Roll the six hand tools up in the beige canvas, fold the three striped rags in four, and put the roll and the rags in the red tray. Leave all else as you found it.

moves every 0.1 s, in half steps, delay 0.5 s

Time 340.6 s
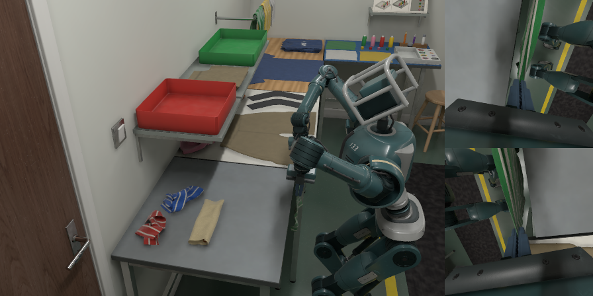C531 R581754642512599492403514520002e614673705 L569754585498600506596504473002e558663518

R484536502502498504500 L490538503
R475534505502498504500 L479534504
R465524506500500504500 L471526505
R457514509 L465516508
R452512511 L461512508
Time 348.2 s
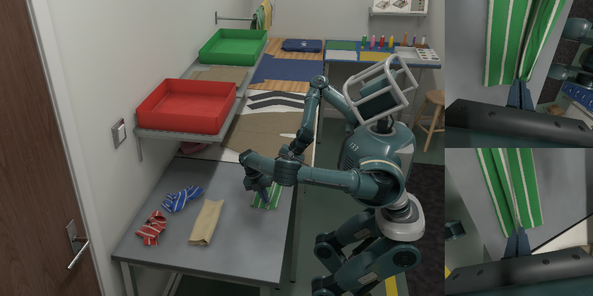C531 R555766644454589503415455525002e606686706 L538766590537593491589462474002e545689530

L500504500500500498500
R502502500
hold
hold
hold
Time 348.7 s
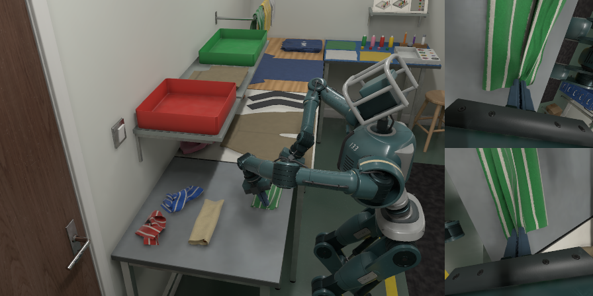C531 R556770644453588504415453525002e604689705 L537770590539592490588460474002e545692531

R498498502 L498498500500502504500
R496496502 L496498500501502508500
R494494501 L494496501504500515500
R494494501 L492494501504500519500
R494494503 L492494501506500521500
R492494503 L492496503505500523500
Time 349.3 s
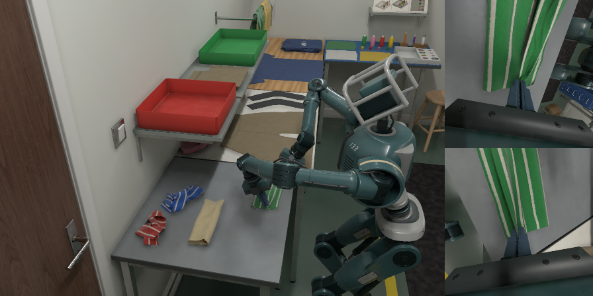C531 R556770644452588504415453525002e604689705 L537770590540591491588459474002e545692531

L490500503505500525500e507472491
R496502500 L490502503505500525500e509470493
R498506500 L492506501505500523500
R500506502 L492508501504500519500
R502504502 L494506501504500515500
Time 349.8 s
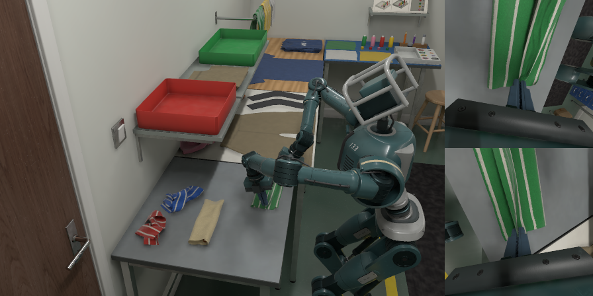C531 R554769645453588504415453525002e605688706 L536769590526596494592473472002e546688528

R502504500 L496506500503500510500
L498504500501500506500
hold
hold
hold
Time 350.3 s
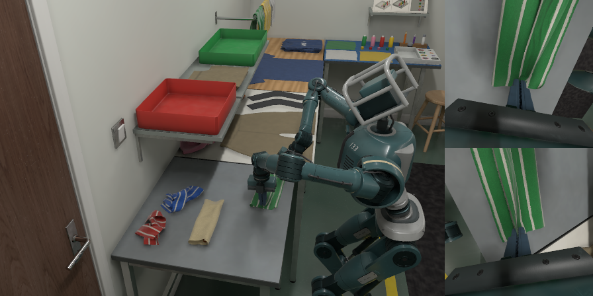C531 R553770645452588504415453525002e604689705 L533770591505600499596495471002e547682527

R500500500500502500510 L500502498500500502510
R502500500500502500508 L502502498500500502513
R504500500 L506502499
R506498499500500500504 L508502497500500500510
R510498497500500498500 L510500497
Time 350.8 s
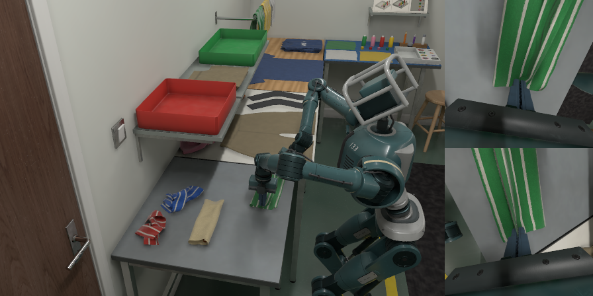C531 R554770645452588504415453525002e604689705 L533771591500600500596500471002e548681526

R512500497500500496500e497490494 L510500497500498500507
R514500498499500494500e502488500 L508500499
R516500498497500492500 L506502499500500500506
R519500496497500490500 L508502499
R519500496499500490500 L508502497498500500505
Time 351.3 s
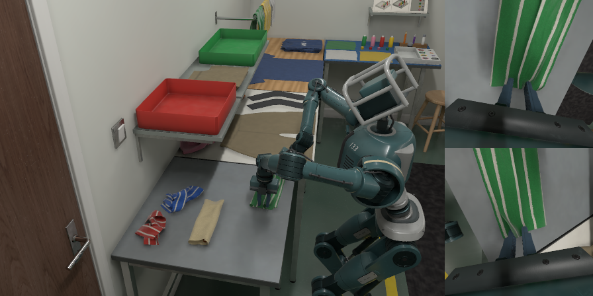C531 R555770645453588504415453526014e604689706 L534771590500600500596500472025e548680526

R516500498499500490500 L506500497
R514500498499500492500 L504500498500500500500
R510500497499500494500 L504500498
R508500499498500496500
hold
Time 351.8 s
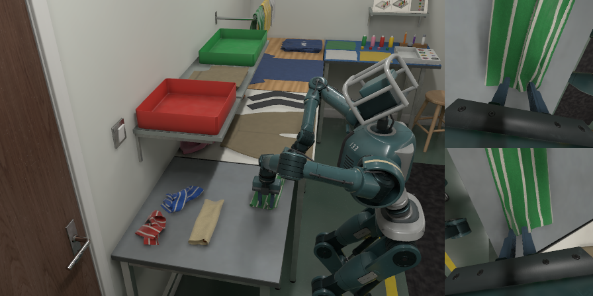C531 R559770644459591503412460527014e605687705 L537771590499600500596501472041e548680525

L500500500500500500503
hold
hold
hold
hold
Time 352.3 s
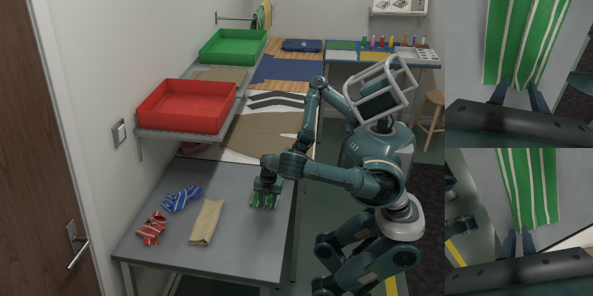C531 R562770643465594502410466527014e606687706 L538771589499600500596500472042e548679525

R500498500 L506500499
R502496498500500500503 L512500497500500500497
R502496498 L517500496
R502494500 L521498496
R504494500 L527498495
R504492498 L529500493500500498497
R504492498498498500500 L531500494500500498508
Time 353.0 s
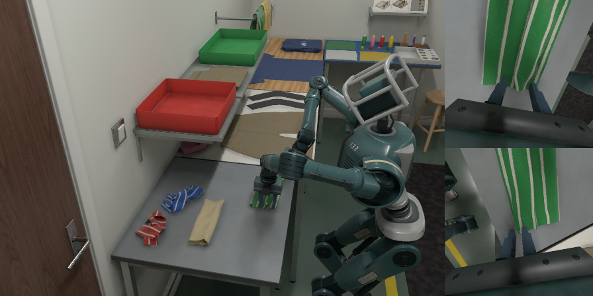C531 R562770643465594502410466527014e606686706 L538771589499600500596500472045e548679525

R502492500498498498506 L529498493
R502488500499498494500 L527492491
R500482500499496490509 L521488490
R498478502499496488500 L517484492
R498478502500496486503 L513482491e509484491
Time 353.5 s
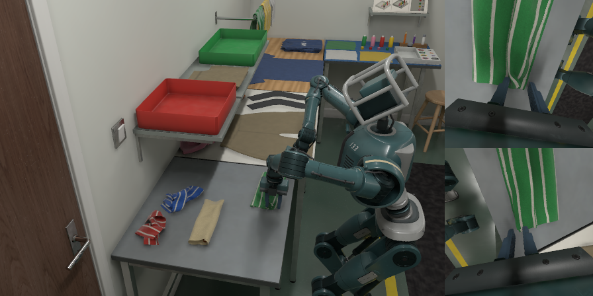C531 R563768643465594502410466527017e606686706 L545771588500600500596500472039e549678524

R498482500499494488500e503482494 L509484493e507484491
R500488500499496492500 L505490495e505492493
R500494500498498496500 Le502496496
hold
hold
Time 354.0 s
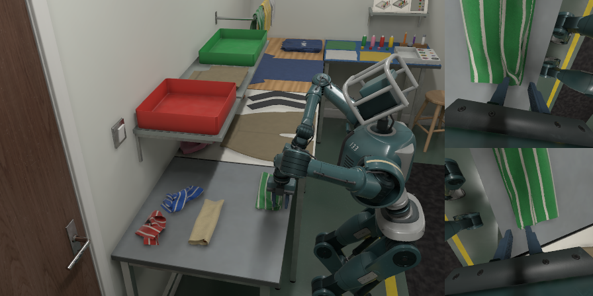C531 R564764643471596500407472525027e608683706 L551769586500600500596500472040e550675521

hold
R498498496500496498500 L498494498502500498500
R495494491502490496503 L495488495504500498500
R491490487503484494500 L491482491506500499500
R490488485503478492500 L489476487508500499500
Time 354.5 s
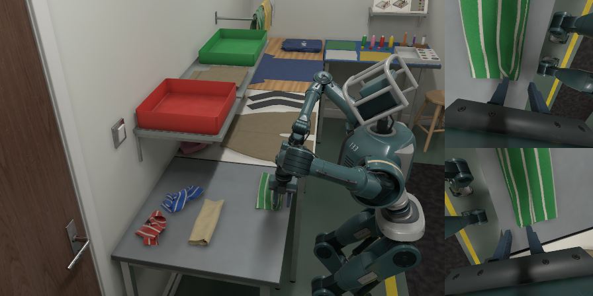C531 R563761643478598498405479522030e609681706 L553766584500600500596500472040e552673520

R488488482503474490500 L487472486508500497500
R488486481505472491500 L487472486508500497500
R486486480505472491500 L485470486508498497500
R486486478503472490504 L486470484510498497500
R486484478503472490500 L484472484510500499500
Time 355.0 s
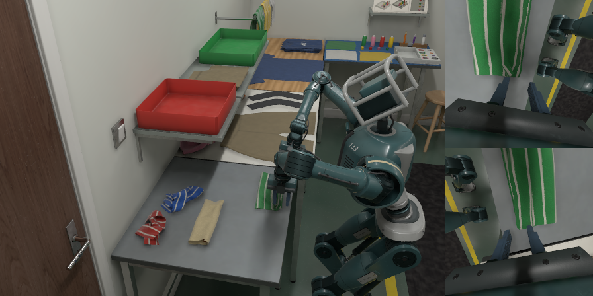C531 R562759641482598497402482513033e607680704 L551763583501600503596500472040e553673516

R486484480505472489503e475490475 L484474484510500497500
R486486480505470489500e473490471 L482476482510498497500
R486488478503470490500 L480480480510498497500
R483492474503470494500 L480484480512500497500
R481496472502470498500 L478488479513500495500
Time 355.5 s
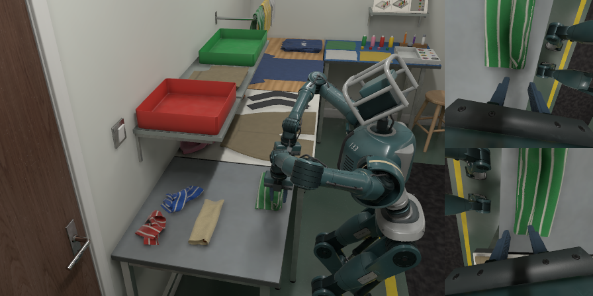C531 R559756635492600497401492486037e601678699 L547755579504599513596500473040e556673504

R479502469500470500500 L476490477515498496500
R480502467500470500500 L477490475515498496500
R480504465500470500500 L477490475514500498500
R480502465500470500500 L476492477512500497500
R478502467500468500500 L476492477513498495500
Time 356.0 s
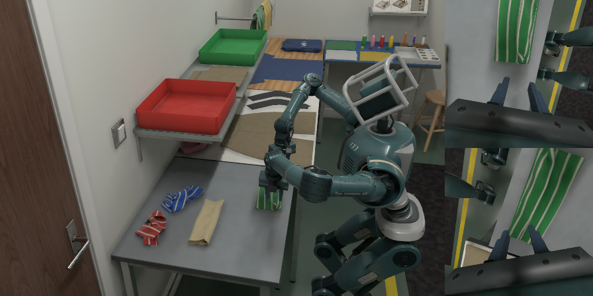C531 R554752629501600500409501458040e593677691 L542749574506597524596500473040e561676493

R478504467498468500500 L474490477515498496500
R480504465498470502500 L476490477514498498500e517514478
R480504465500470502500e482504466 L476490477512500497500e512512481
R480502467500470500500e482502466 L476490477513500495500e512514483
R478502467500470500500 L477492475515498496500
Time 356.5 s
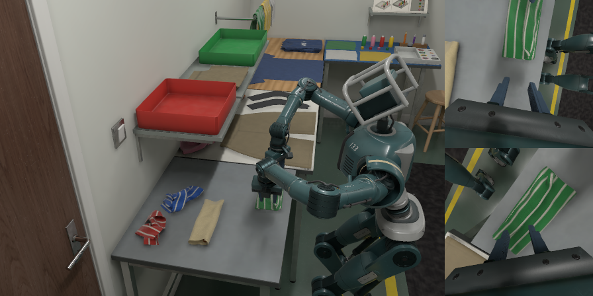C531 R549753620501600501425501434040e586679683 L536747567509593536597500474040e565682483

R478504465500470500500 L476490477514498498500
R480502465500470500500 L476490477512500497500
R481502470500472500500 L478492477513500495500
R483502474500474502500 L480490482512498497500
R486502478498480502500 L485494486508498499500
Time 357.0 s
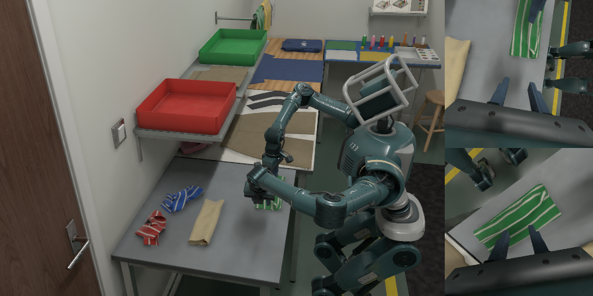C531 R543754611501600500448501415040e580682674 L529744561512587548597500476040e569687477

R492502485498488500500 L491496491504500498500
R495502493500494500500 L495498495502500498500
hold
hold
hold
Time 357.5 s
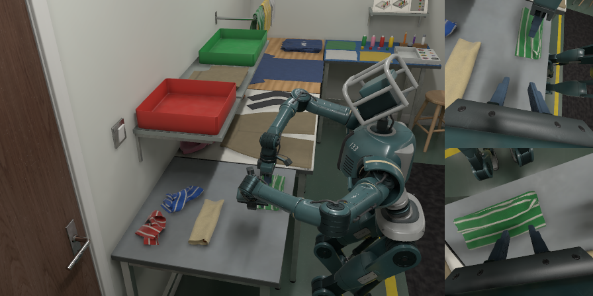C531 R538754602501600501472501404040e576685665 L523741555514580559597500477040e571691474

R503498508500506500500 L503502506498500500500
R506498517498512500500 L507504513496500502500
R509498527498518498500 L512508519494500503500
R512498534498522498500 L515510526492500501500
R515496542498528498500 L517512530490500501500
R517496546498530496500 L518512534490498503500
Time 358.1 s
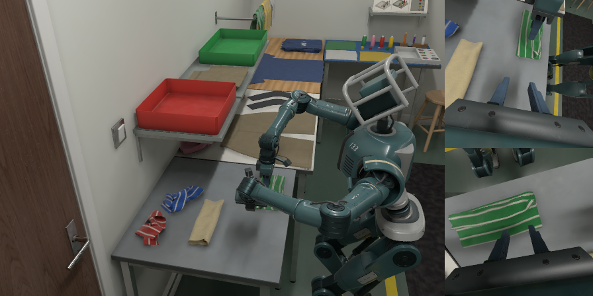C531 R537755601501600500476500403040e575686663 L522741554514579560597500477040e572692473

R517496546498532496500 L520514535490498503500e486478520
R517496546498532496500 L518514534490500503500
R517496546498530498500 L518514534490500503500
R515498546498530498500e527492541 L520514535490500503500
R515498544496532498500e530490540 L520512533490498503500
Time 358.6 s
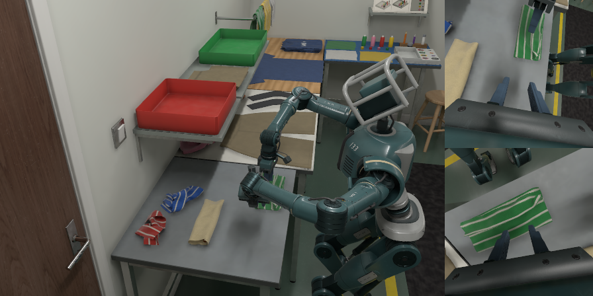C531 R539754609502600498459499409040e578685671 L525743560513583555597500477040e569690476

R515496544496532496500 L518514532488498503500
R517496546498530496500 L518514534488500503500
R517496546498530496500 L518512534490500503500
R515498544498532498500 L518512532490500503500
R514500538498530498500 L518512532490500503500
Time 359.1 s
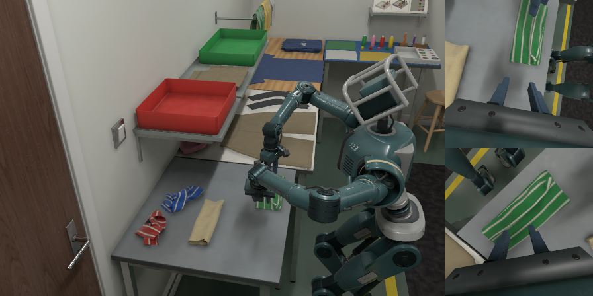C531 R544753621503600496434499425040e585683683 L531747570511588546597500477040e565685482

R509502529496530498500 L515512528492498503500
R508504519496532498500 L513510524492498501500
R507508511496532500500 L512510521494500501500
R505510509496530500500 L510510521494500501500
R505510509496530500500 L512510519492500501500
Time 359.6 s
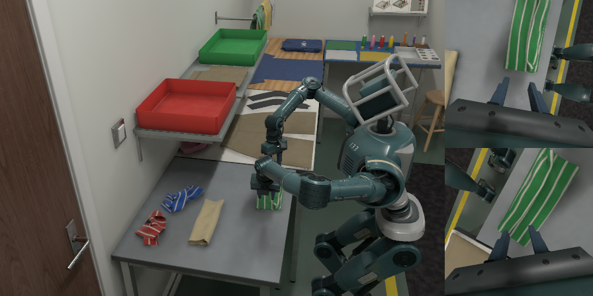C531 R549752634504600492414499448040e594682694 L536751579508593536598500478040e559680492

R505508509496530500500e513496510 L510510519492498501500e492482537
R505508509496532500500 L510508521494498501500
R505510507496532500500 L510508521494500501500
R503510506496530500500 L510510521494500501500
R503512508496528500500 L510512521494500501500
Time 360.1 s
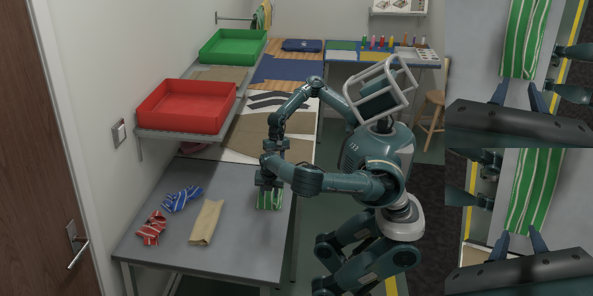C531 R551754639502599487403499476040e599683700 L540754585506596529598500479040e556677501

R503518506496524500500 L508518517494500501500
R504524502498518500500 L507524513496500502500
R502528500498510498500 L505528509
R500528498 L501528506
R498518500500500500500 L500518502
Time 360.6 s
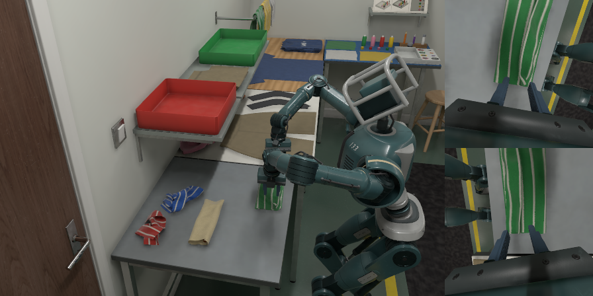C531 R552756641498599483400499505040e603684703 L542757591505597522598500480040e553673511

hold
hold
hold
R502502498 L500502502
R502506498 L502506502
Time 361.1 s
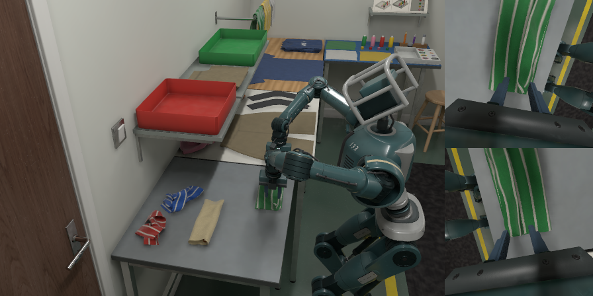C531 R553763642497598481402501520040e604687704 L544763594504598519598500480040e551675518

R502512500 L502512500
R502516500 L504514500498498500500
R502518498 L504516502
R504520498 L504518502
R504518498 L502518502
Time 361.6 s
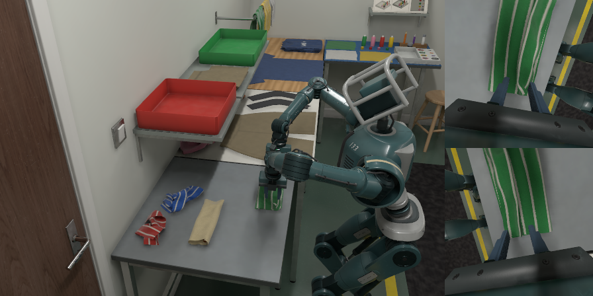C531 R553764642496598481402500519040e603687704 L544764594504598519598500480040e551675518

R502516500e498496498 L502516502
R502512500e498498498 L502512500
R502508500 L502508500
hold
R500502500
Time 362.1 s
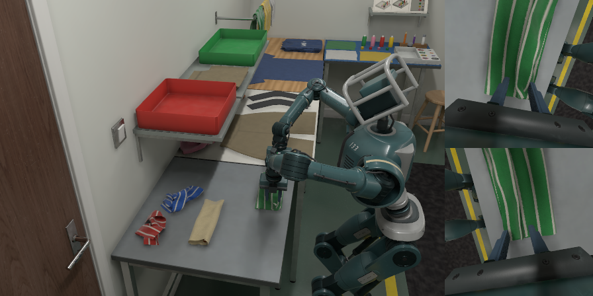C531 R553768642497598481402500519040e603689704 L545768595504598518598500481040e550677520

hold
hold
hold
L500502500
R500502500 L500504500
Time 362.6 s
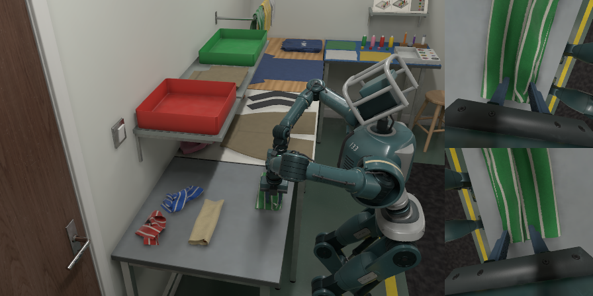C531 R554771642496598481402500519040e602689704 L545771595504598518598500481040e549678521

R500504498 L500504500
R500506498 L500504502
R500506500 L500504502
R500504500500500500504 L500504500500500500505
R498500500 L498504500
R496498502500500500506 L496504502500500500506
L494504501
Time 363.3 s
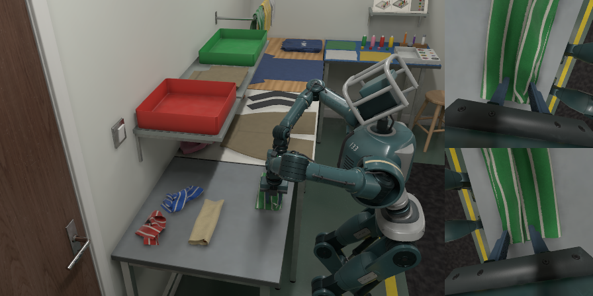C531 R554772641496598481402500519040e602690704 L545771595504598518598500481040e549679521

R496502502500500500504 L496504502500500500505
R494504499 L494504501
R494504499500500500504 L494504501500500500505
R496504500 L494504501
R496504502500500500504 L494504501500500500504
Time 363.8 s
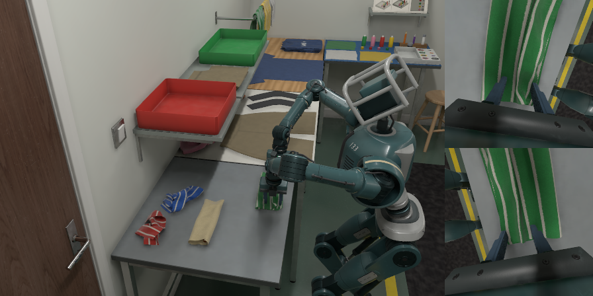C531 R553772642496598481402500519047e602690704 L545772596504598518598500481050e549679522

R496504502 L492504501
R496504502500500500504 L494502501500500502505
R494504501 L494504501
R496504502500500500504 L496504502500500500505
R496506502 L494504501
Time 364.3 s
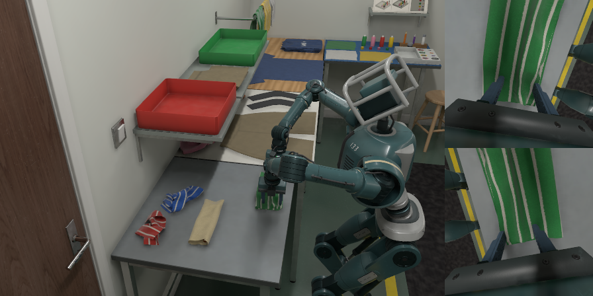C531 R552772642496598481402500519059e601690703 L543772596504598518598500481063e549680522

R496504502 L494504499
hold
R498506500
hold
hold
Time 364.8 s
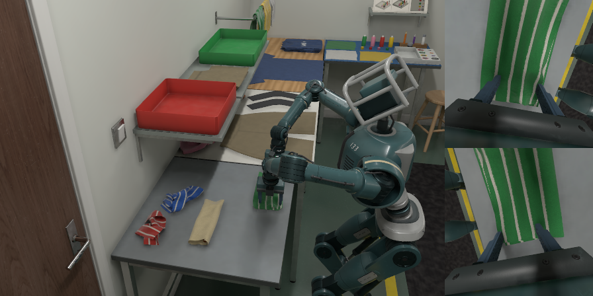C531 R551772642496598481402499519067e601690703 L542772596504598518598500481074e548680522

R498490500 L498488500
R498474500 L496474498500500502497
R498462496500496500500 L497460492502502502500
R497460494502488500497 L495456487504502500500
R493470489504480500500 L492464481506500499500
R492480483504474500500 L489476475508502499496
R490486481504468500500 L487480470510502497500
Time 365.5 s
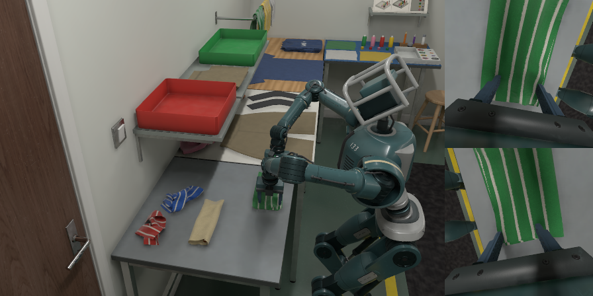C531 R551771642496598481402500520067e601690703 L541771596504598518598499481074e549680521

R490488481506466501500 L487482470510502497497
R490490481506468501500 L487484470510502497500
R490490481504468500497e479488475 L487484470508500497497
R490490481504466500500e479490475 L488484468508500497500
R490490483506466501500 L487482470510502499497
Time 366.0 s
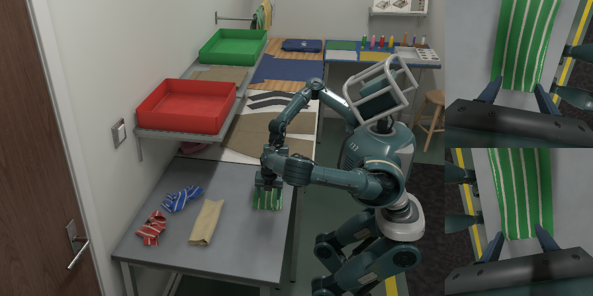C531 R549763640498599483400499506064e600687701 L539762592504597523598501480067e551678512

R488490482506468503500 L487482470510502499500
R490490483504468502497 L487484470508502497497
R490490481504468500500 L487484470508502497500
R490494483506468501500 L487484472510500497500
R490496483504466502500 L487486472510500497500
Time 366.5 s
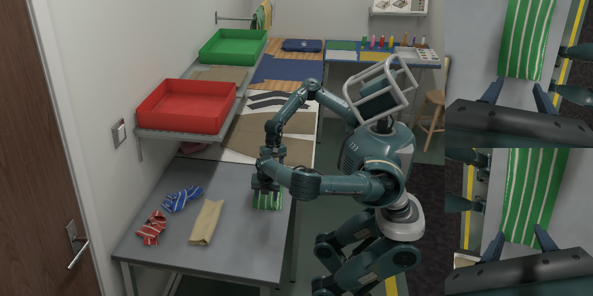C531 R547759634503599488403499474061e593685695 L536757584507595532598500479061e555681499

R492500483502466502500 L487486474508500499497
R494502483502468502500 L487488476508500499500e517506476
R494504483502468502497 L487490476510500497500e514506482
R494504485502468504500 L487490476510500497500e514510480
R494504485502468504496 L489490477508500497497
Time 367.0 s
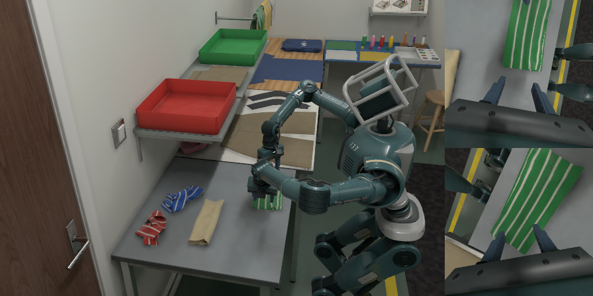C531 R544757629504600494416500445058e588684688 L532752576509591541597500477055e560685488

R494504483502466502500 L489490477508500499500
R494504483502466502500 L487490476508500499500
R494504485502468502500 L487488476508500497500
R494504485502468502500 L487488476510500497497
R494502485500470502500e493498487 L490492479508500497500
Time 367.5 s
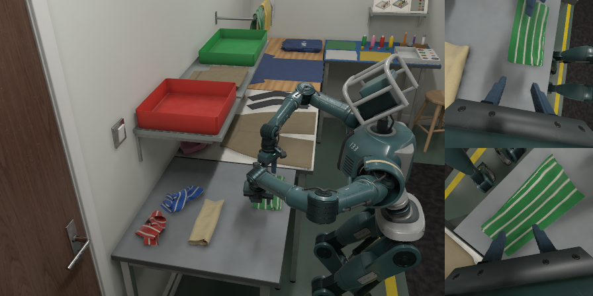C531 R542757625503600497438500422055e585686684 L529748569511587549597500477052e565687481

R495502487500474502500 L490492483508500499500
R495502491502480502500 L491492487
R497502492502486502500 L493494489504500498500
R498502496500492500500
hold
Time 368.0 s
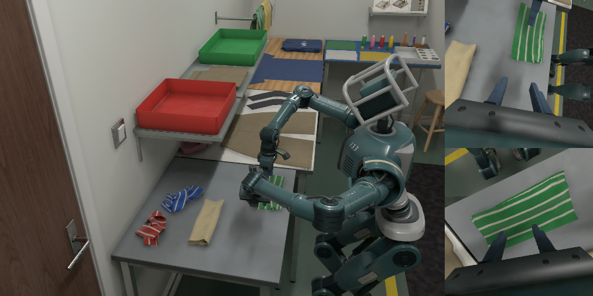C531 R540758620502600500465500406054e582687680 L525745562513582556597500477046e568691477

R500500500
hold
hold
R500506500
R500512500
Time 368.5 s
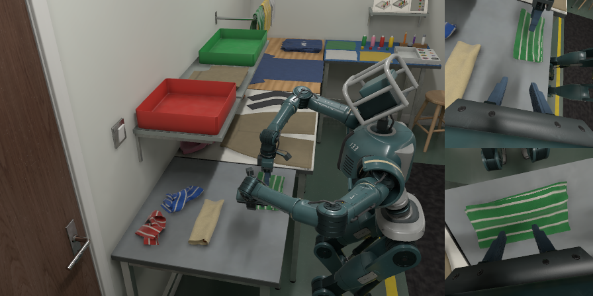C531 R539759618500600500482500402054e580687678 L523744559514579560597500477046e570692475

R500520500500500502500
R500524500
R500528500
R500532500
R500530500
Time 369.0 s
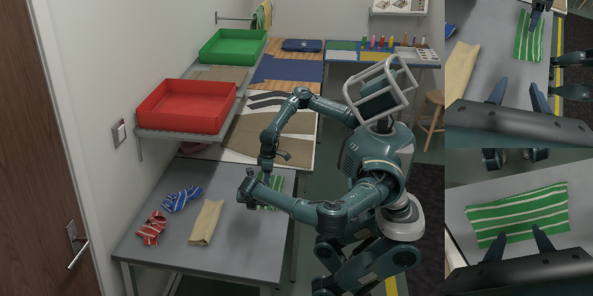C531 R539760618501600500482500402054e580687678 L523744559514579560597500477046e570692475

R500526500
R498520500
R498514500
hold
hold
